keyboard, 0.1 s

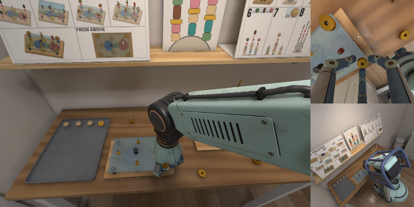R 33 458 202, 0 100 1, 44 0 -90, 33, tips 0 -25 147, 21 12 147, -21 12 147. Base. Head -3 42. Camera 518, 0 67 74, 100 0 0

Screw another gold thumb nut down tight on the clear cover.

> x10 thumb 0 1 0
